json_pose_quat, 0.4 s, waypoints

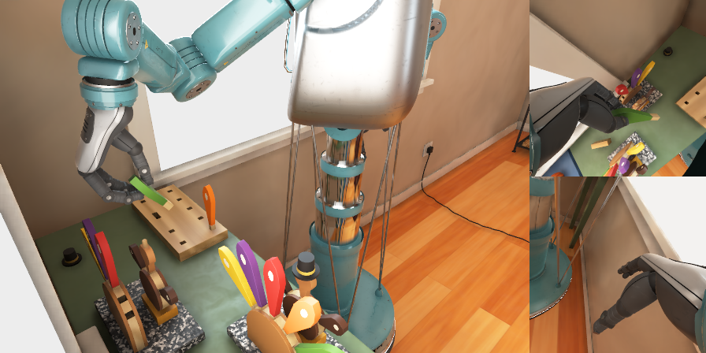R 21 -310 692, 0 0 -100, 96 29 0, 96, tips 15 -12 123, 21 106 124, 4 106 125. L 218 584 1053, -26 -42 -87, -53 -69 49, 7, tips 15 -36 124, 21 -58 125, 4 -58 126. Base. Camera -123 963 1336, 30 -81 -50, -94 -34 -2
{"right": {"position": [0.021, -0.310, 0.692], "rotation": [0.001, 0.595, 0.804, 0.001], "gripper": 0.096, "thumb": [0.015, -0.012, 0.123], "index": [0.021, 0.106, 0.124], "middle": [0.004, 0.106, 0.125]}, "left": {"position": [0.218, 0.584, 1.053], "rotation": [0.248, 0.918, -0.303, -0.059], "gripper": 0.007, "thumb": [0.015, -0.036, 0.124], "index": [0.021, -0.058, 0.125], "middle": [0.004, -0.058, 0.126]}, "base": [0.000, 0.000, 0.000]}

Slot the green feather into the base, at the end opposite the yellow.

{"left": {"position": [0.167, 0.663, 1.033], "rotation": [0.206, 0.931, -0.295, 0.065], "gripper": 0.000, "thumb": [0.016, -0.047, 0.121], "index": [0.020, -0.050, 0.123], "middle": [0.005, -0.053, 0.124]}}
